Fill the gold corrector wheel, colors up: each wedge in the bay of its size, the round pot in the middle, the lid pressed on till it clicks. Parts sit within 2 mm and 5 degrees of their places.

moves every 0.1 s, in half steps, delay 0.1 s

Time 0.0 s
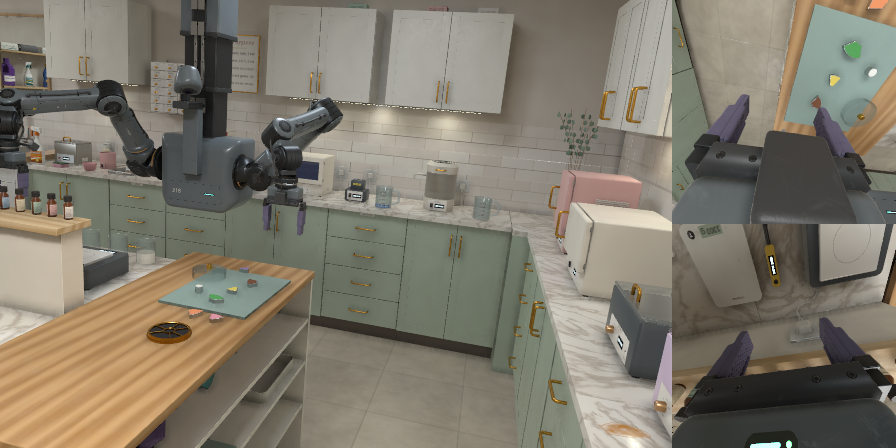C513 R254591664500600500596500473094e312514714 L467599639500600500404500527094e491515710

hold
R500496500 L500496500
R500488500e500488500 L500488500e500488500
R500476500e501474498 L500474500e500474500
R500464500e500462500 L501462498e500462500
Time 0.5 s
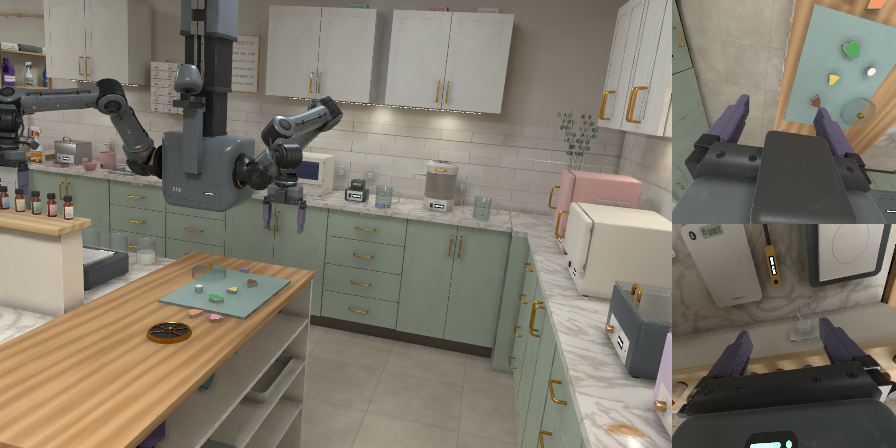C513 R254588664500600500596500473094e312512714 L467595639500600500404500527094e491512710

R500454500e499458502 L500454500e499458502
R500448500e496456503 L500450500e496456503
R500454500e498458504 L500454500e497458501
R500462500e500462500 L500464500e500462500
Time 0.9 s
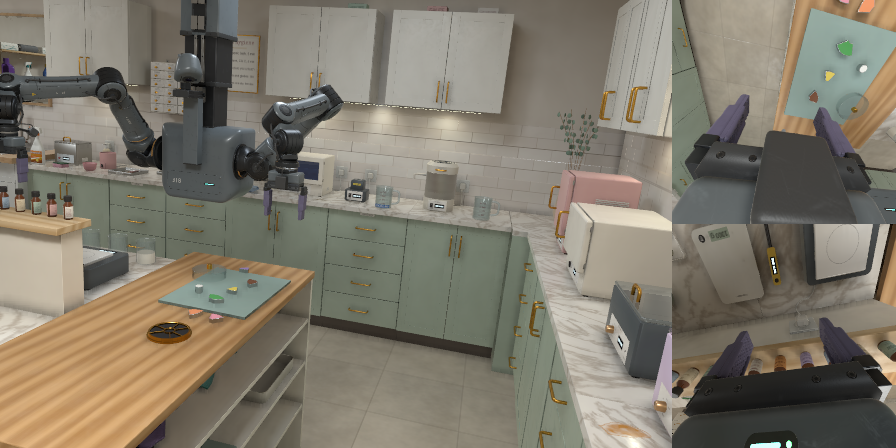C513 R254577664500600500596500472094e312502714 L467585639500600500404500527094e490502711

R500464500e500462500 L500464500e501462498
R500460500e500460500 L500462500e500460500
R500458500e500460500 L500460500e500460500
R500460500e500460500 L500460500e500460500
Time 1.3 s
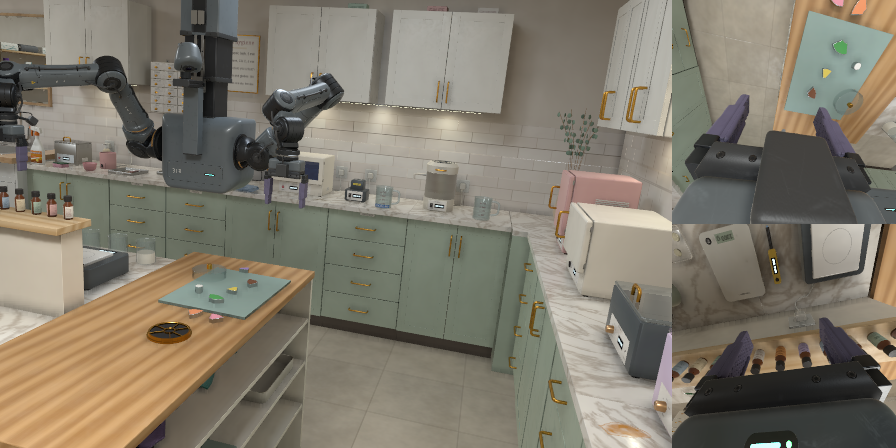C513 R254569664500600500596500472094e312493714 L467576639500600500404500527094e490493711

R500462500e500460500 L500460500e500460500
R500462500e500462500 L500462500e500460500
R500462500e501462498 L500464500e501462498
R500462500e500460500 L500462500e501462498
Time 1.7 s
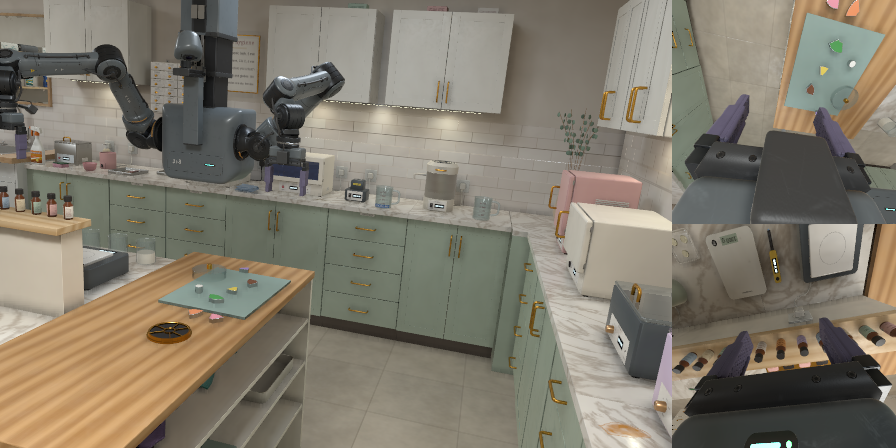C513 R254560664500600500596500473094e312485714 L467568639500600500404500527094e490485710

R500462500e500460500 L500460500e500460500
R500462500e501462498 L500462500e500460500
R500468500e502464496 L500468500e504464497
R500478500e503472495 L500480500e505474496
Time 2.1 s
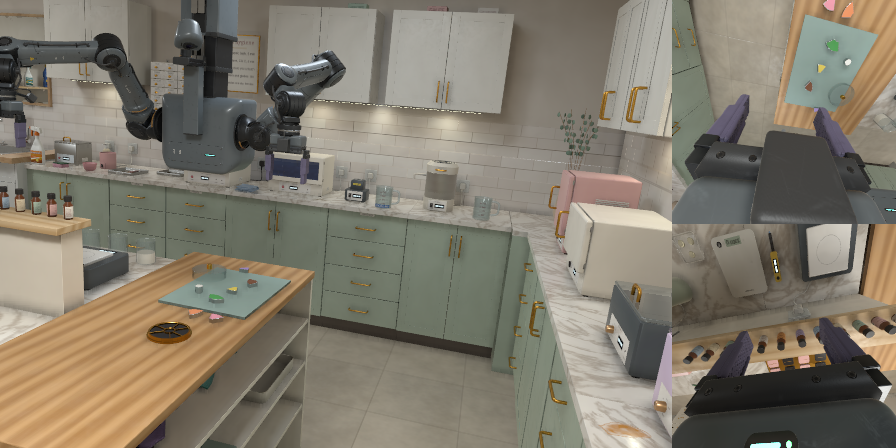C513 R254552664500600500596500473094e312476714 L467560639500600500404500527094e491476710

Re502486496 L500490500
hold
hold
L500498500
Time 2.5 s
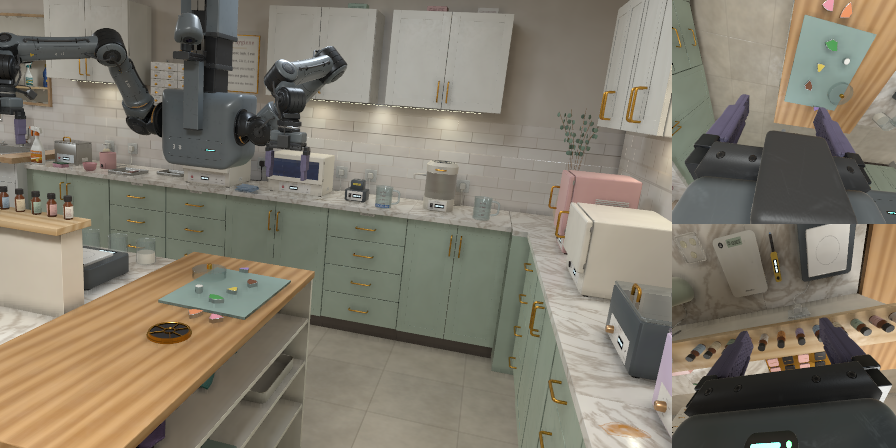C513 R254551664500600500596500473094e312474713 L467559639500600500404500527094e491474710

hold
hold
B502503503
B502509510
B501515517
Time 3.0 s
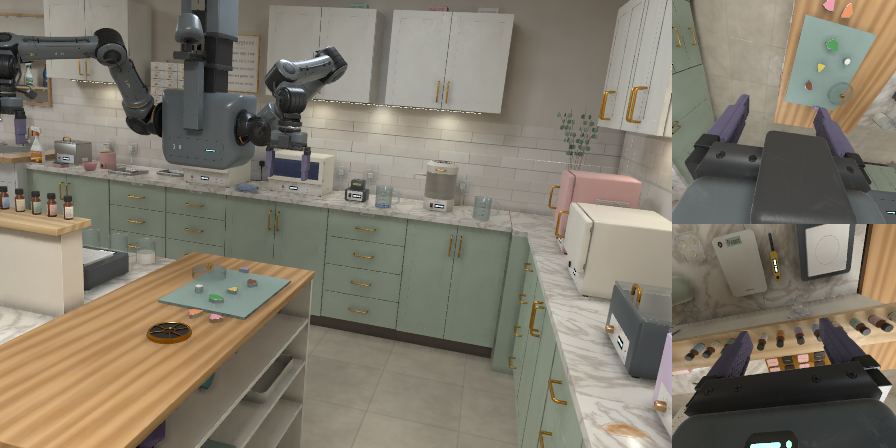C513 R256551661500600500596500474094e314474712 L470559639500600500403500526094e493474710

B500522523
B500528529
B501534536
B503540542
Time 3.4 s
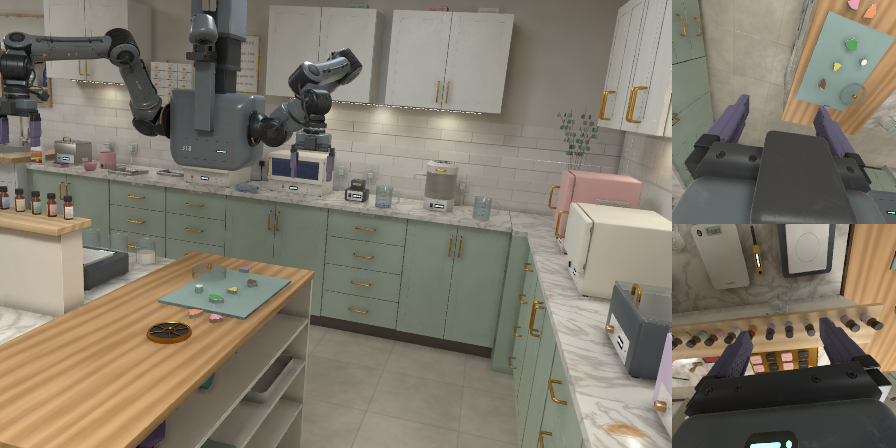C513 R278551647500600500598500482094e331474703 L492559645500600500402500518094e509474717

B505545547
B507550551
B509554556
B513558560
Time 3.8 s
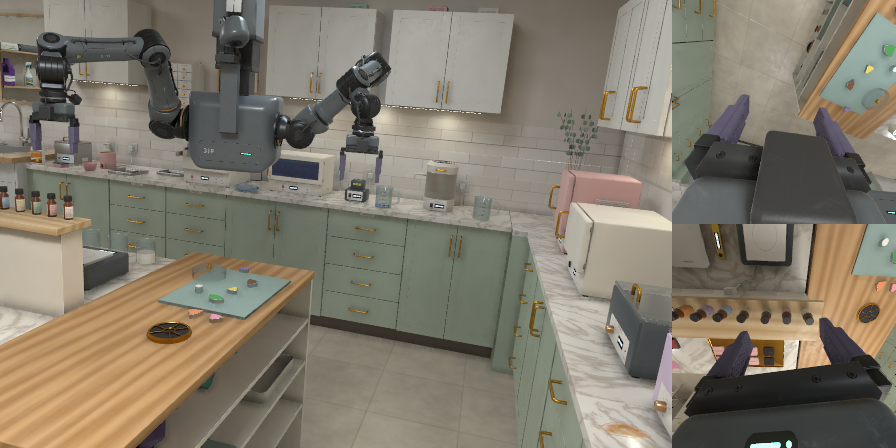C513 R319551624500600500600500498094e362474687 L531559656500600500400500502094e537474730

B516562562
B520564564
B524565567
B528564569
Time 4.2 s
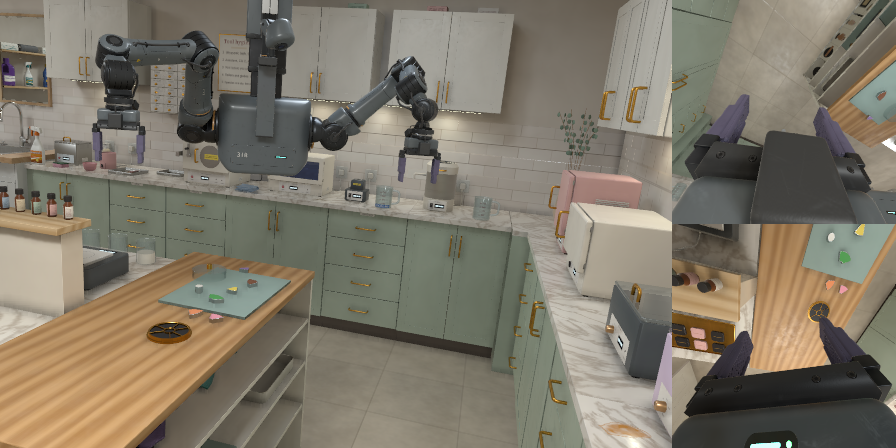C513 R384551597500600500598500521094e406474670 L584558675500600500402500479094e568474747

B530564569
B530564568
B529563567
B528561566
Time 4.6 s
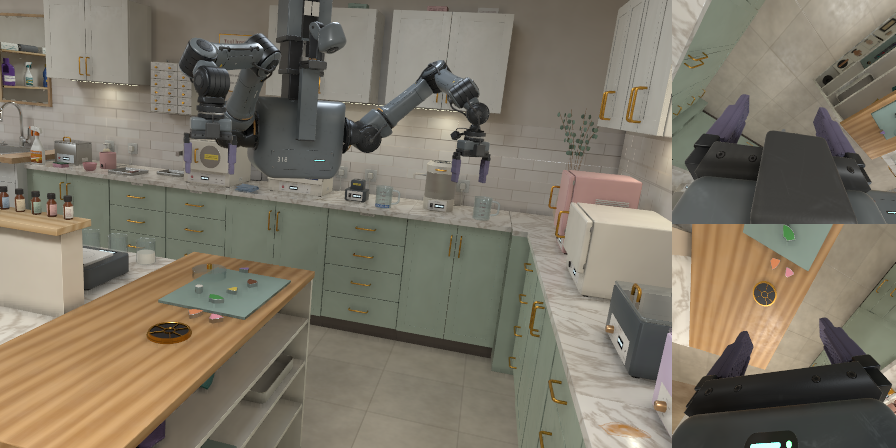C513 R448551581500600500591500541094e454474658 L627558700500600500409500459094e597474767

B527559563
B527557560
B526554557
B524549553
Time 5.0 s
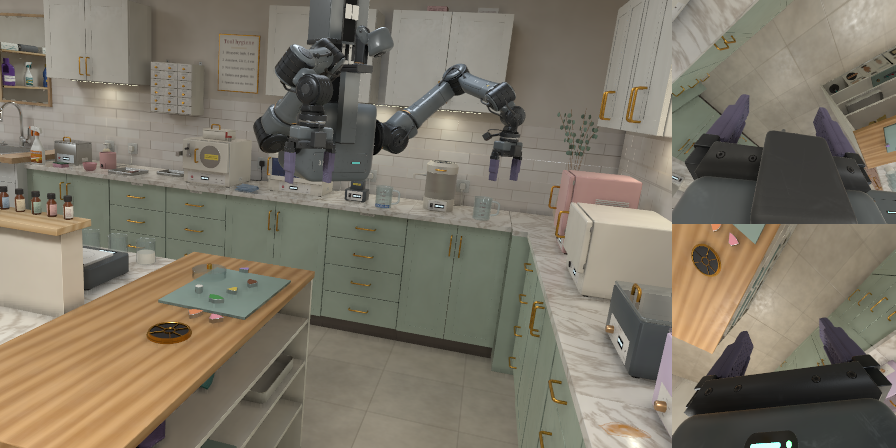C513 R499551578500600500583500555094e499474655 L656558725500600500417500445094e618474789

B521544549
B519540544
B517535538
B515529531
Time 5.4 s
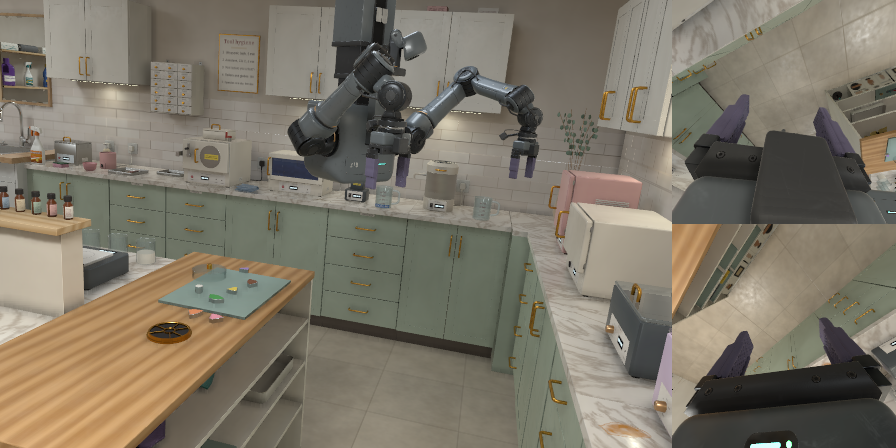C513 R542551583500600500575500566094e531474659 L677558749500600500425500434094e631474808

B512523525
B509517519
B506511512
B503505505
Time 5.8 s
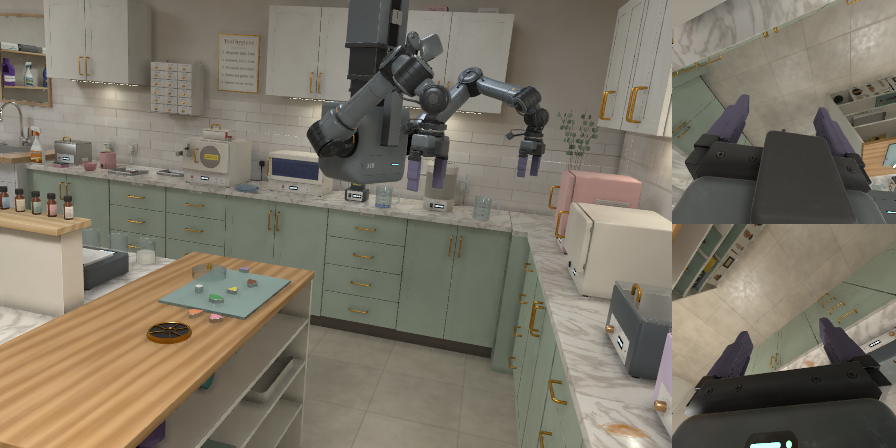C513 R561551587500600500571500571094e545474662 L686558761500600500429500429094e635474817

hold
hold
hold
hold
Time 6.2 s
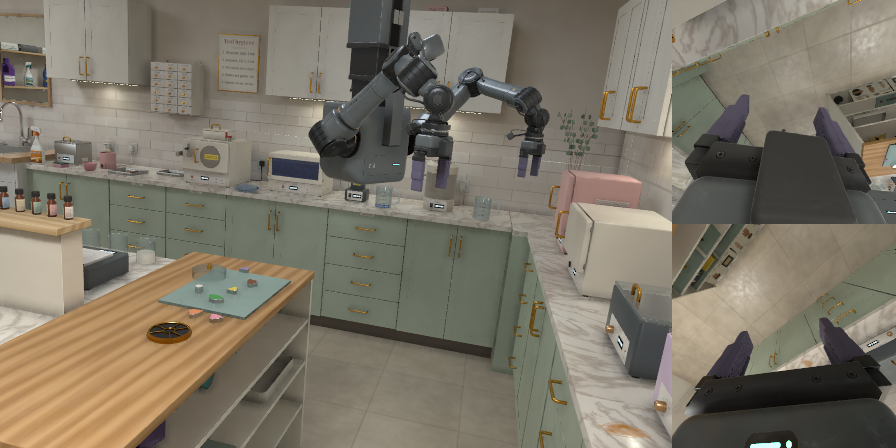C513 R561551587500600500571500571094e545474662 L686558761500600500429500429094e636474817

R497502501500502500460
R490504502500508500460
R480510503500518500460
R469516504500528500500
R453524507500540500460
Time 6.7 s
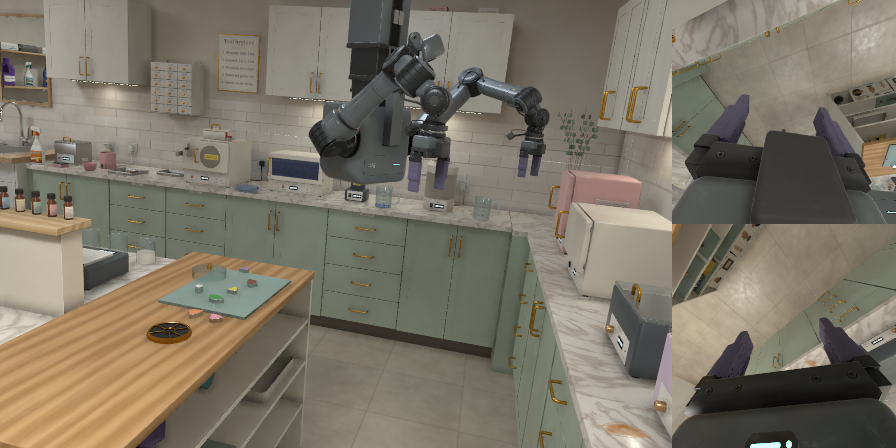C513 R558553587500600500577500563081e546474663 L686558761500600500429500429094e636474817

R440528506500552500500
R427536509500564500500e496492507
R417542510500574500500e492492502
R409544513500580500500e490494497
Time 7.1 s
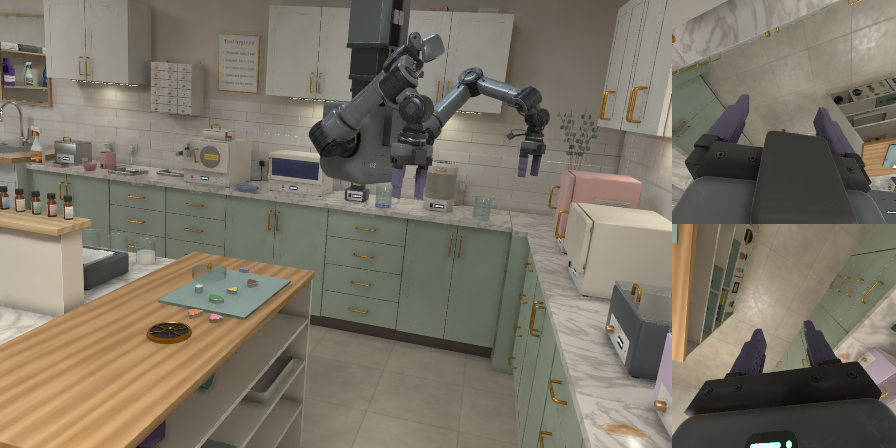C513 R543560589501600500597499524049e545473664 L686558761500600500429500429094e636474817

R405546513499582502500e487496491
R405546513500584500500
R404548514500584500500
R403546512502584501500
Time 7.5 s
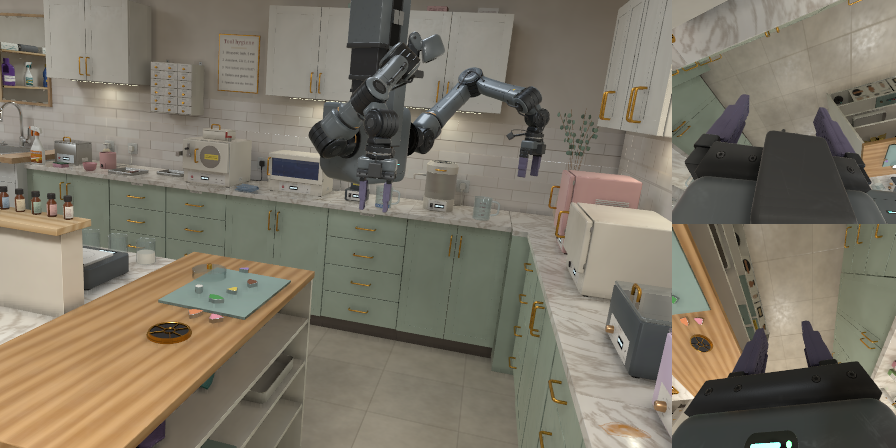C513 R522570592501600500592499461049e541472660 L686558761500600500429500429094e636474817

R405548513502584501500e465498463
R405548513499584502500e459498462
R405548513499584502500e456502459
R403546512500584500500e450504453
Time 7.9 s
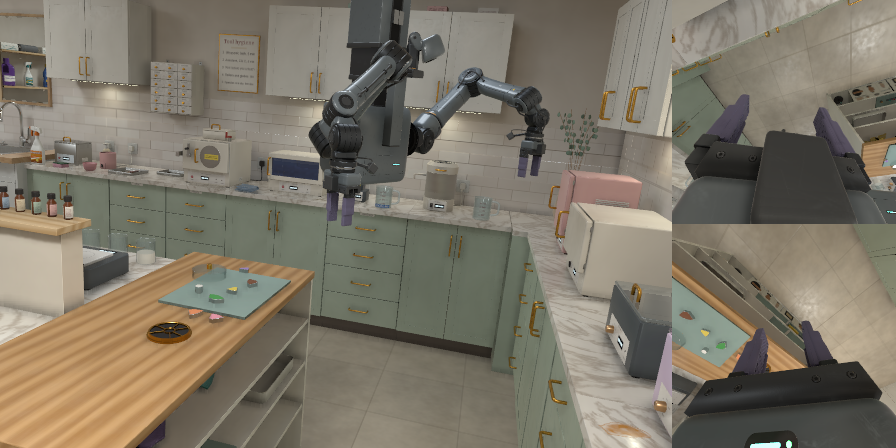C513 R501581595500600500549500413049e532472651 L686558761500600500429500429094e636474817

R403546512500584500500e442506451
R405548513499584502500e437510453
R405550513499584502500e431514454
R405548513500584500500e424516455
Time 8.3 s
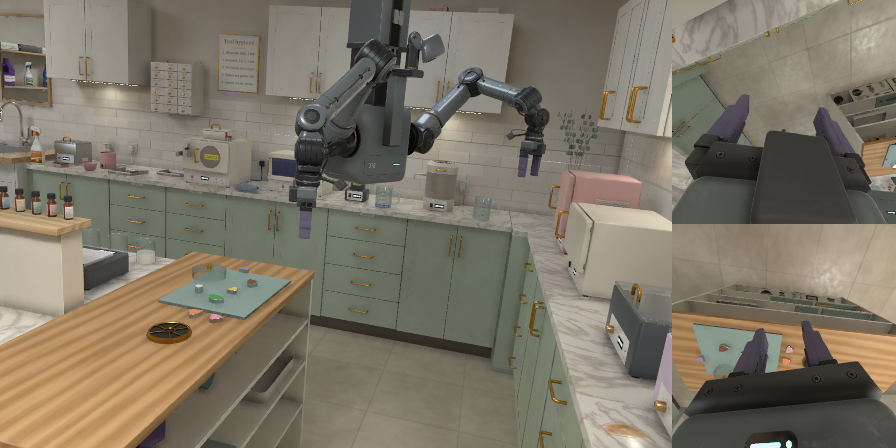C513 R479592597500600500486500401049e518474640 L686558761500600500429500429094e636474817

R405548513500584500500e419520457
R403552512499584502500e414524461
R403554512499584502500e410528465
R405556513500584500500e405532470
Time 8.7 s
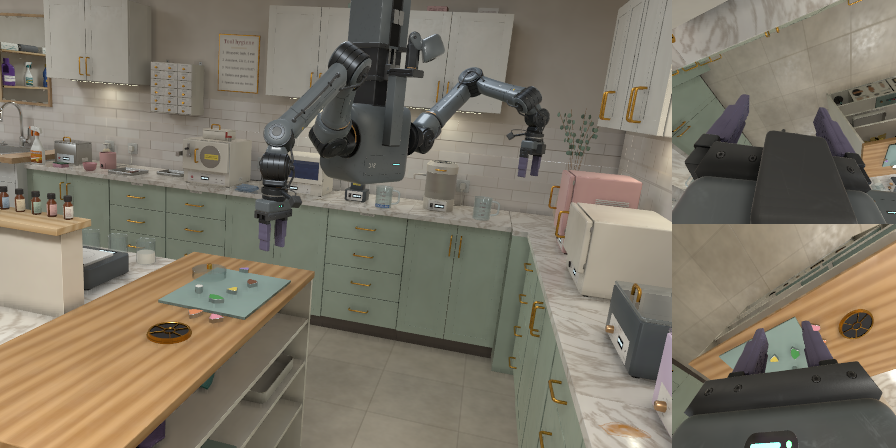C513 R458603600500600500429500430049e498479632 L686558761500600500429500429094e636474817

R405560513500584500500e401538477
R405566513499584502500e400544483
R405570513499582502500e400552487
R408574512500580500500e399558494
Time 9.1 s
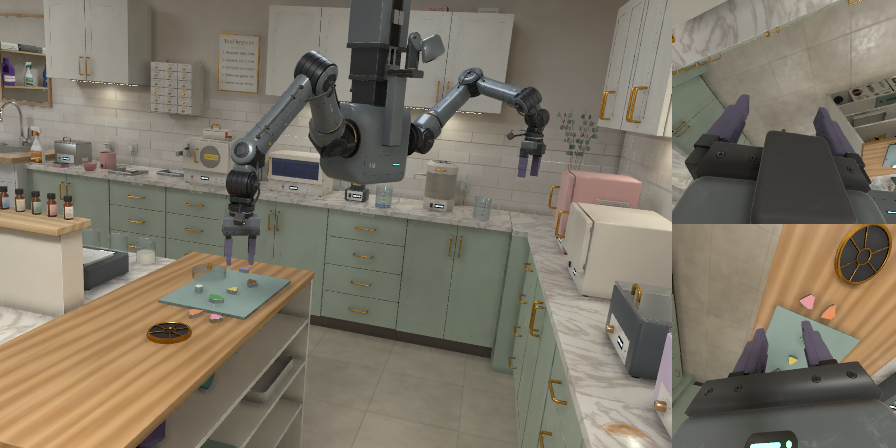C513 R436617603500600500401500488049e476489627 L686558761500600500429500429094e636474817

R413578510500576500500e403564498
R425578510499568502500e414566504
R434574508499558502500
R449562507499546502500
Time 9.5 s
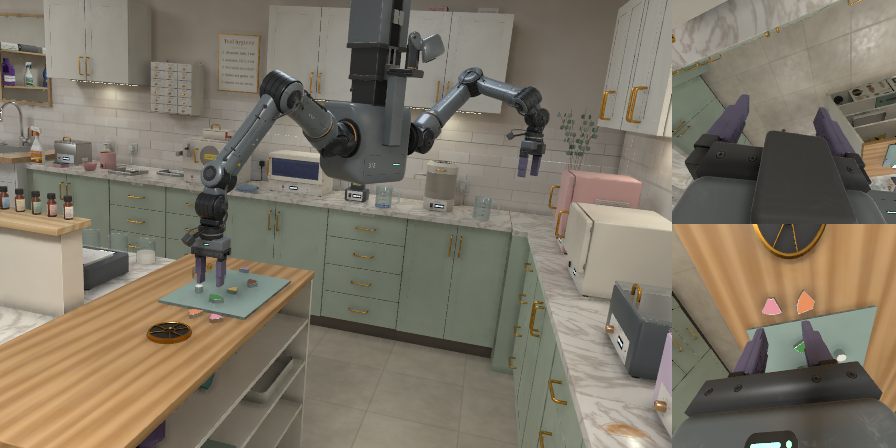C513 R418635606501600500409500542049e456504628 L686558761500600500429500429094e636475817

R461548504499532502500
R477530501499520502500
R488516501500510500500
R496506498
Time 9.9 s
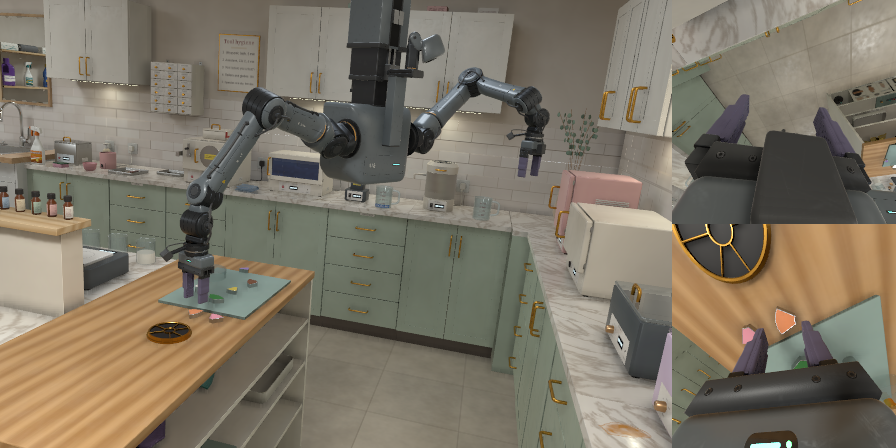C513 R411644607500600501421500561049e450512629 L686558761500600500429500429094e636474817

hold
hold
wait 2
R500504500499500502494
R500510500
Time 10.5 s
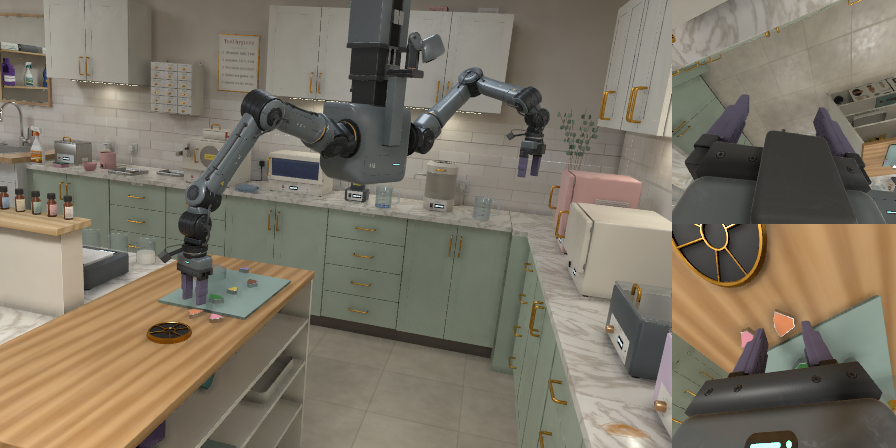C513 R411645607500600500421500561049e450512629 L686558761500600500429500429094e636474817

R502520501
R499526502
R499528502
R500526500
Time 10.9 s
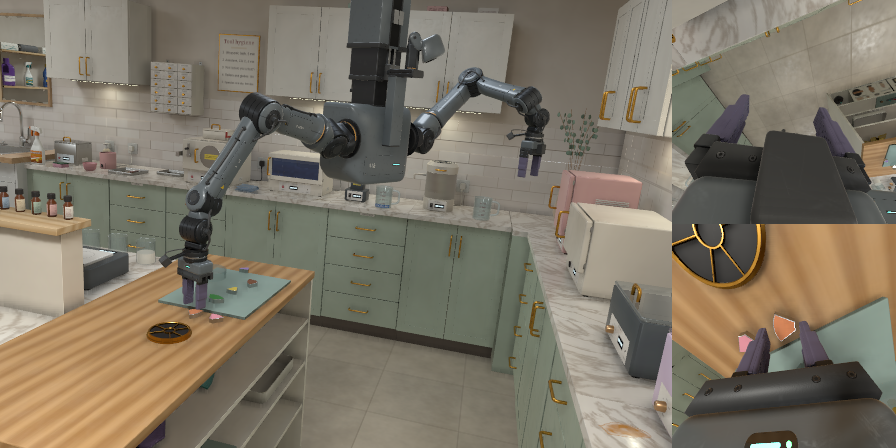C513 R411649607500600500421500561043e448516629 L686558761500600500429500429094e636474817

R500520500
R500512500
R500506500
hold
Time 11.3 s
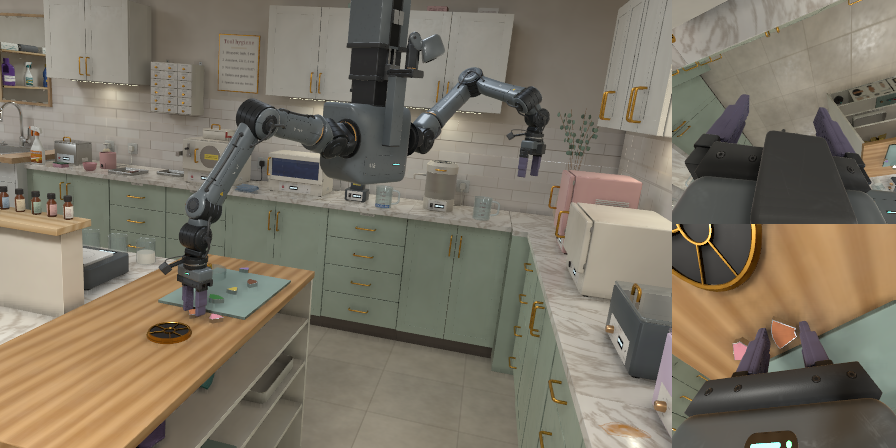C513 R411653607500600500421500561043e446518630 L686558761500600500429500429094e636474817

hold
R500500500500500500460
R500500500500500500460
R500500500500500500460
hold
R500500500500500500461
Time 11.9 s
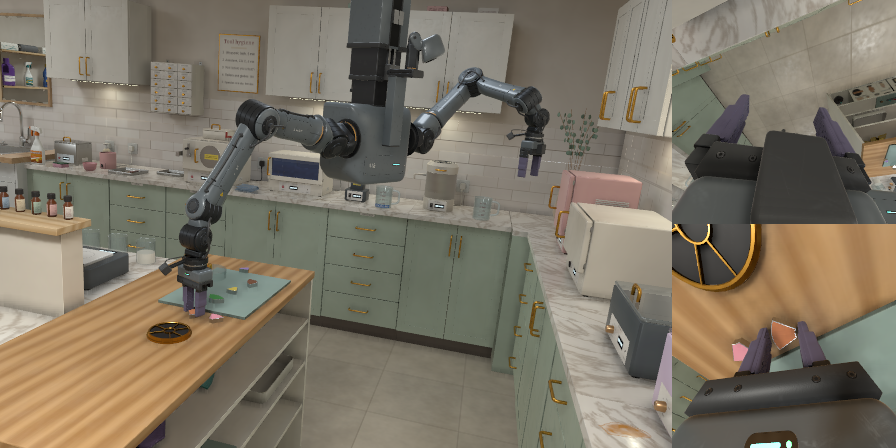C513 R411653607500600500421500561033e446518630 L686558761500600500429500429094e636474817

hold
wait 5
R499488497
R500474496500498500500
R501462482498490499500
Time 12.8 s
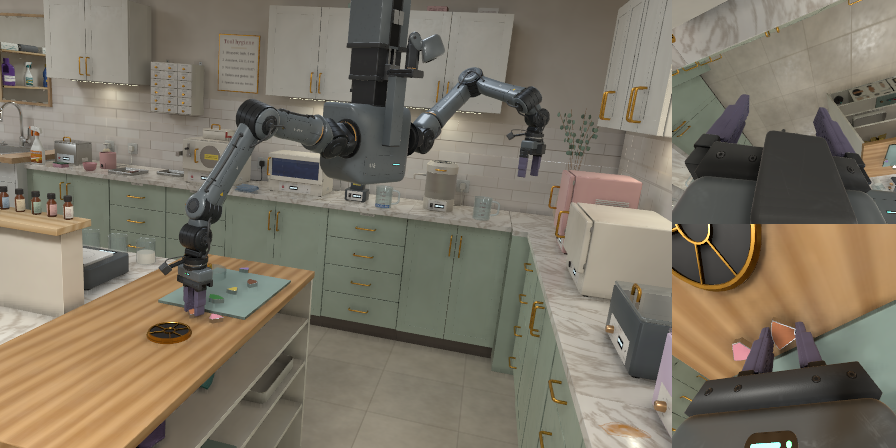C513 R411652607499600500421500561033e447516629 L686558761500600500429500429094e636474817

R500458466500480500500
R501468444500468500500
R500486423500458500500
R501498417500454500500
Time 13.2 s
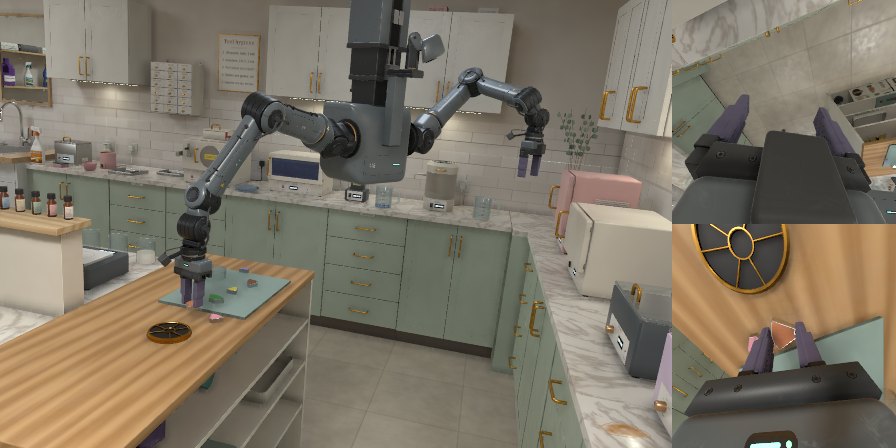C513 R411644597500600499411500545033e450515628 L686558761500600500429500429094e636474817

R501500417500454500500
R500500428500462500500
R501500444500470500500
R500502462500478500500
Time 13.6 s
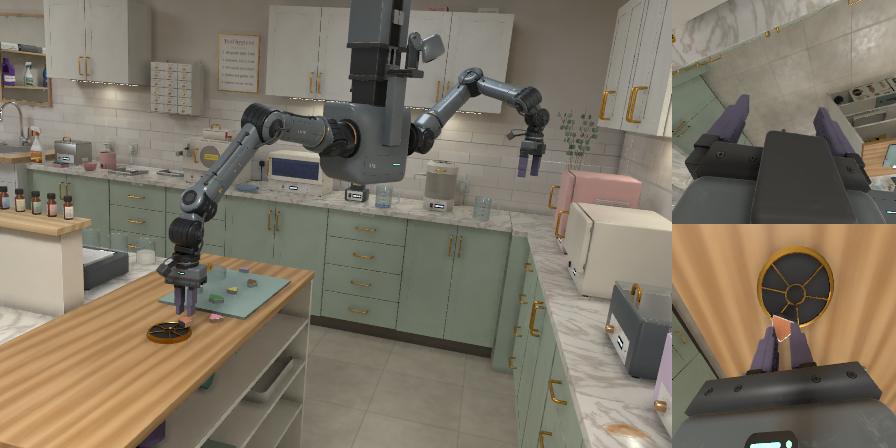C513 R411644580500600500401500515006e450523626 L686558761500600500429500429094e636474817

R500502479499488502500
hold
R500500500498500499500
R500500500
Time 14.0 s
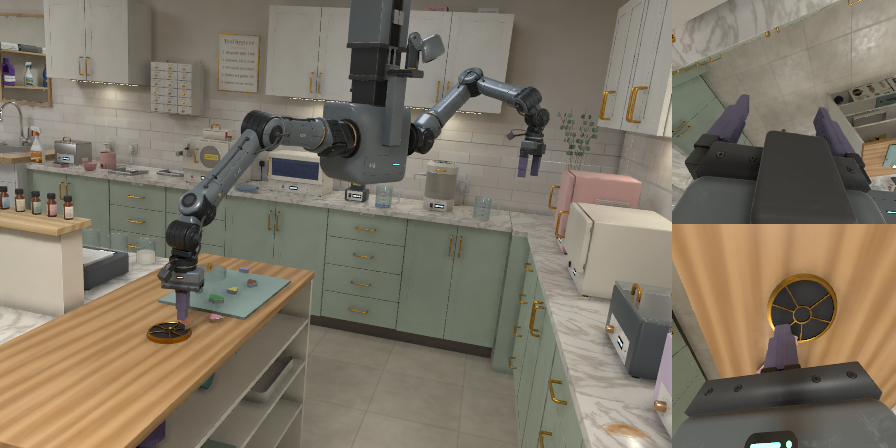C513 R411644576500600500400500507000e450525626 L686558761500600500429500429094e636474817

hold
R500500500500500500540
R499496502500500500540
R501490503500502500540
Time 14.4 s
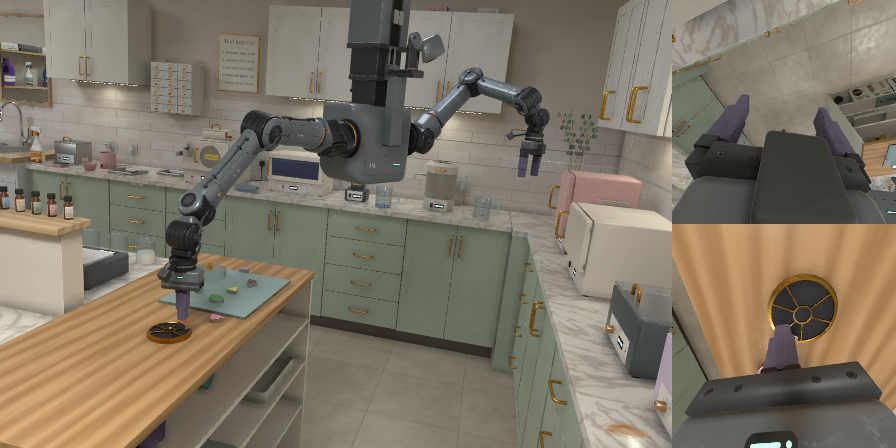C513 R411644576500600500400500507000e450525626 L686558761500600500429500429094e636474817

R501490514500510500540
R502494535500518500540
R502500535500518500527
R500504521500512500500
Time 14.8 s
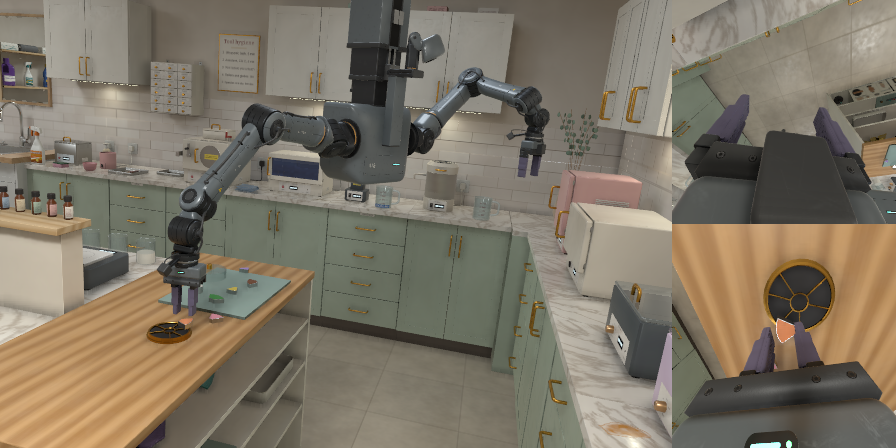C513 R411643582500600499402500517043e451520626 L686558761500600500429500429094e636474817

R501504507
hold
hold
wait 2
R498504499
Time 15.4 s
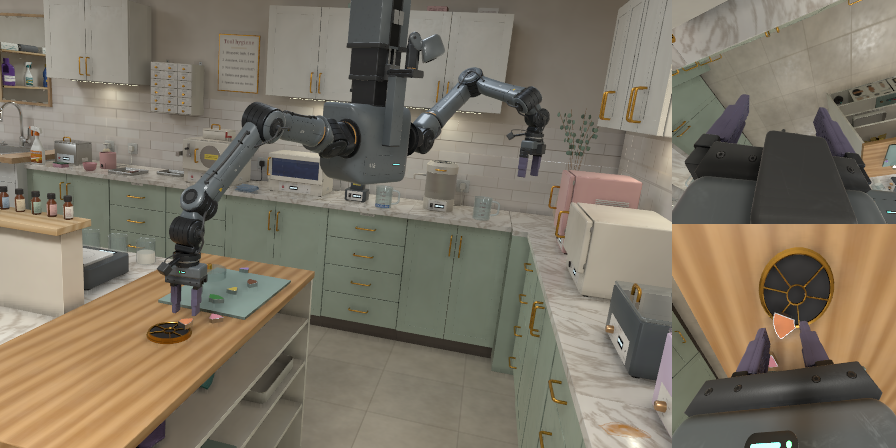C513 R411643583500600499402500519043e451520626 L686558761500600500429500429094e636474817

R498508499503500499500
R499514502
R498520499
R500522500
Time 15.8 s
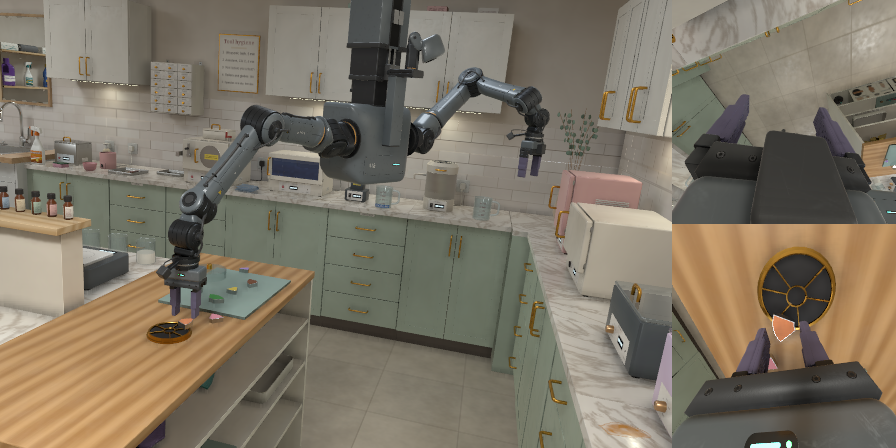C513 R411646583500600501402500519043e449523627 L686558761500600500429500429094e636474817

R500520500
R500516500
R499510502
R500504500
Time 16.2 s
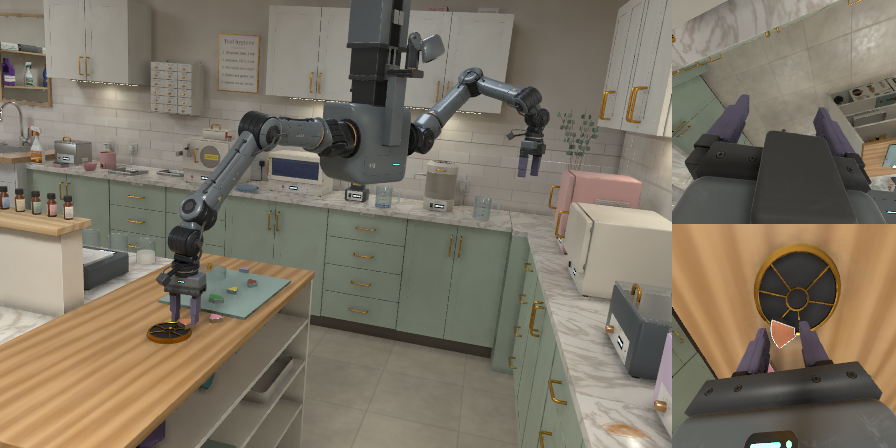C513 R411650583500600501402500519043e448526627 L686558761500600500429500429094e636474817

R498502499
hold
R500500500500500500460
R500500500500500500460
R500500500500500500460
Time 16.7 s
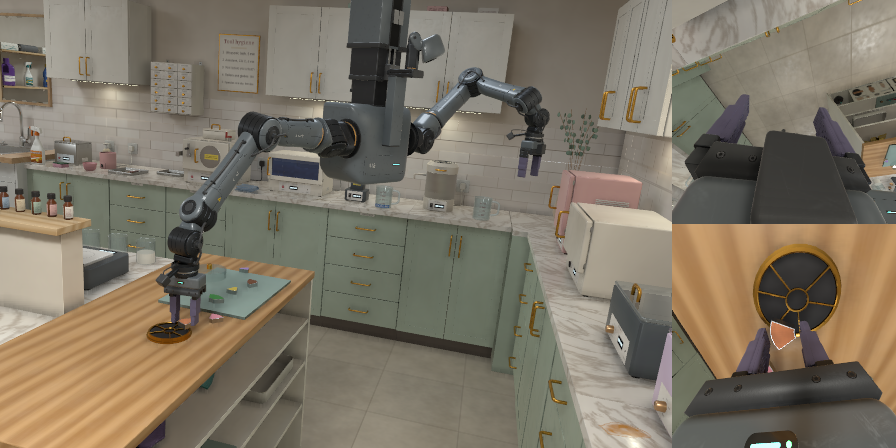C513 R411650583500600501402500519043e448526627 L686558761500600500429500429094e636474817

R500500500
R500500500500500500460
hold
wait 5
R501490498
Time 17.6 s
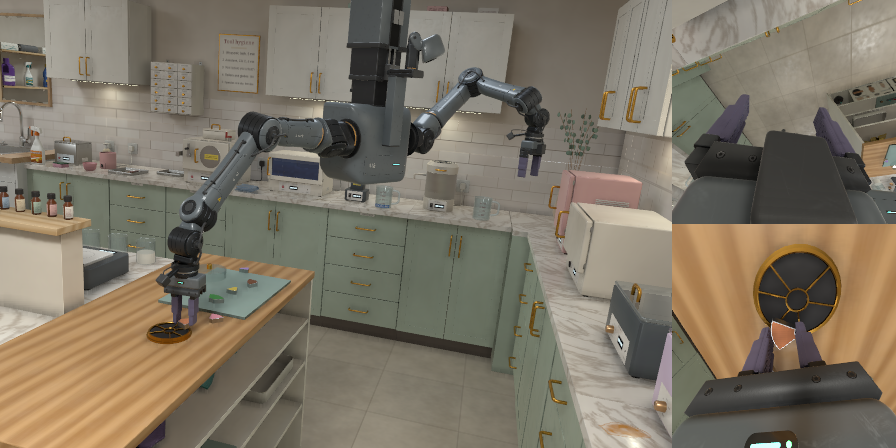C513 R411650583500600501402500519033e448526627 L686558761500600500429500429094e636474817

R501480498
R501476489500496500500
R501482482500490500500
R499490477500486500500
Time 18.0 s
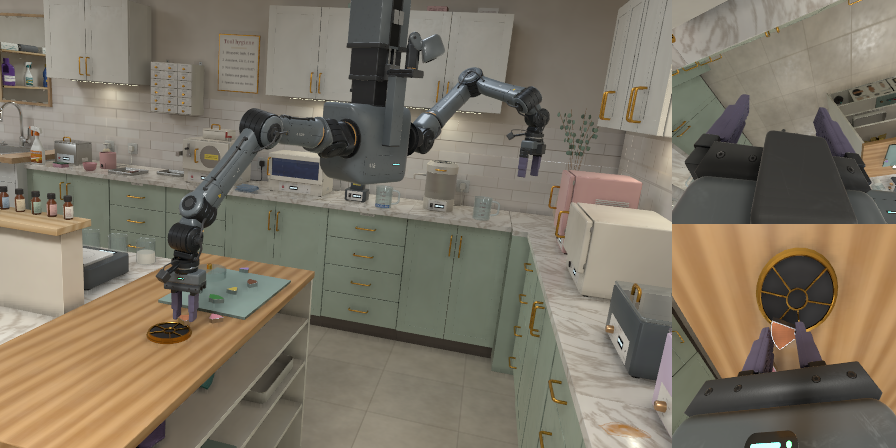C513 R411646581500600501401500517033e450524626 L686558761500600500429500429094e636474817

R499496472500484500500
R500498475500486500500
R500500479500490500500
R500502487500494500500
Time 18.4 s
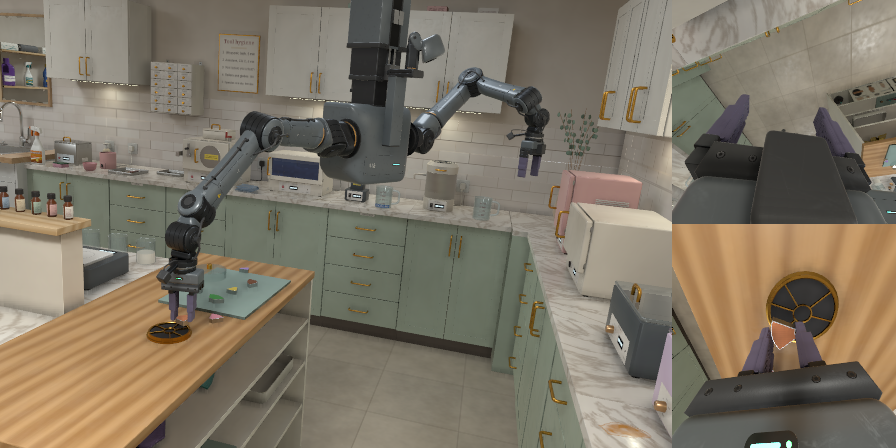C513 R411645575500600501400500505033e450527626 L686558761500600500429500429094e636474817

R499504493500496500500
hold
R500502500
hold
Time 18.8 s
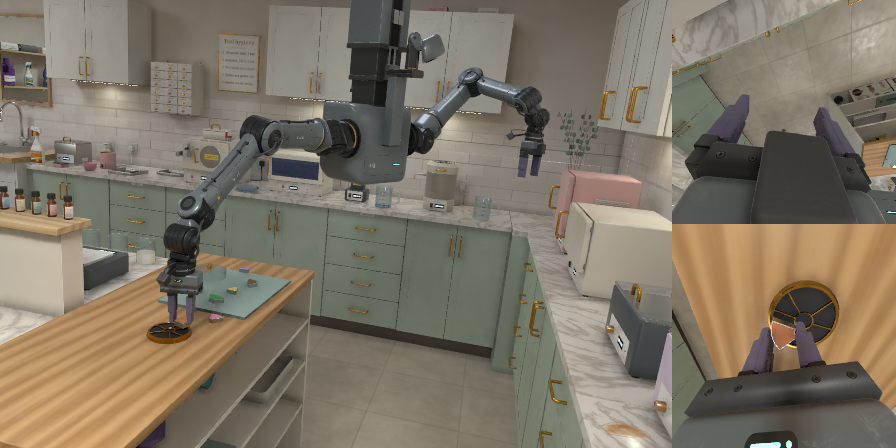C513 R411646574500600501400500504033e450528626 L686558761500600500429500429094e636474817

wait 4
R500502500
R500504500
R500506500
R496508498497500501500
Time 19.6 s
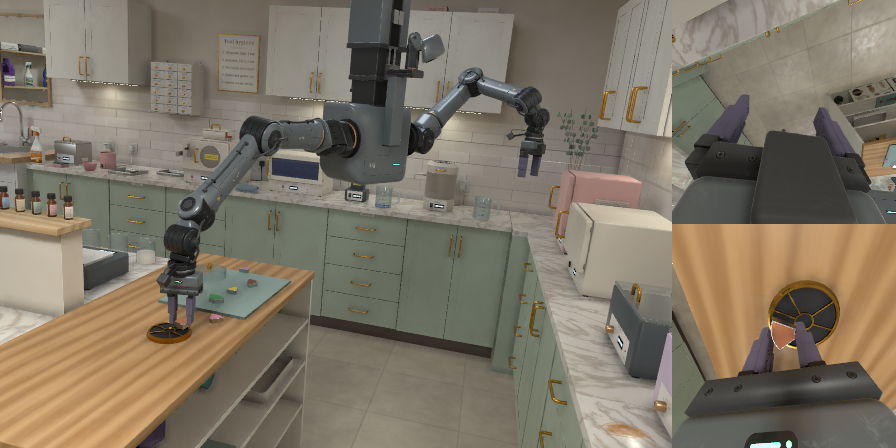C513 R411647574500600501400500504033e450529626 L686558761500600500429500429094e636474817

R490508493496500503500e512518490
R497510496e531530480
R499510497e532546483
R501510498498500499500e524556488
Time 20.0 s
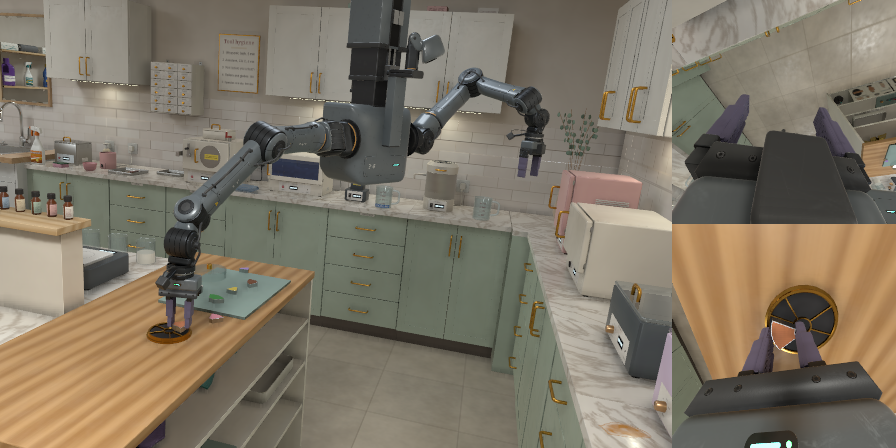C513 R409649573499600499400499504033e455536623 L686558761500600500429500429094e635474817

R506512506501500498500e516560495
R508512506502500496500e506556506
R505510507502500496500e498542508
R503510506e496528507
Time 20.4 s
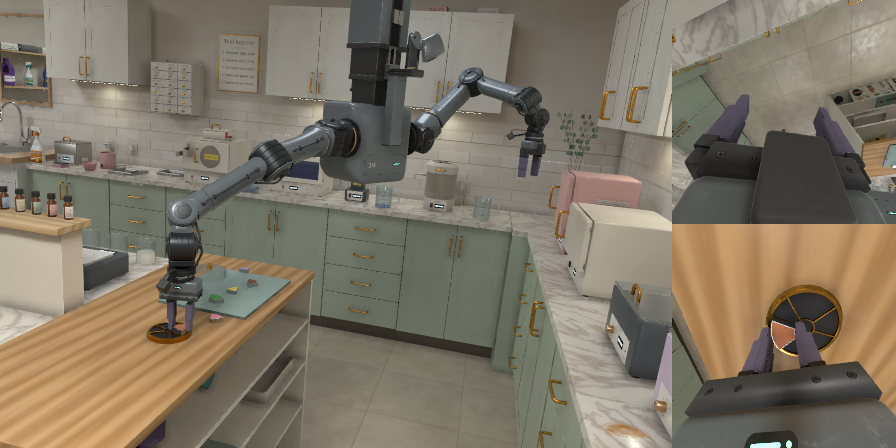C513 R410650574500600500400500504033e457547623 L686559761500600500429500429094e636474817

Re497518505
R503510506
hold
hold
